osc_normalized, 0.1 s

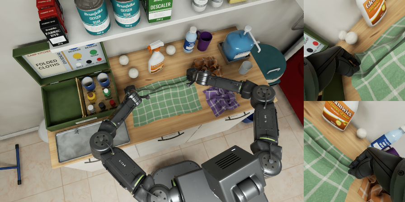R 647 -176 931, 2 0 -100, 100 3 2, 0, tips 13 27 104, 18 40 105, 3 38 106, -10 38 102, -24 40 92. L 639 179 932, 2 0 -100, -100 1 -2, 0, tips 15 -34 103, 18 -46 106, 2 -38 105, -11 -39 102, -23 -61 92. Base. Camera 138 225 2077, 35 -11 -93, -29 -96 1

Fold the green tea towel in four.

[-0.010, 0.005, 0.028, 0.000, 0.000, 0.000, 1.00, 0.000, 0.000, 0.000, 0.000, 0.000, 0.000, 0.000, 0.000, 0.000, 0.000, 0.000, 0.000, 0.000, 0.000, 0.000, -0.008, 0.000, 0.030, 0.000, 0.000, 0.000, 1.00, 0.000, 0.000, 0.000, 0.000, 0.000, 0.000, 0.000, 0.000, 0.000, 0.000, 0.000, 0.000, 0.000, 0.000, 0.000, 0.000, 0.000, 0.000]
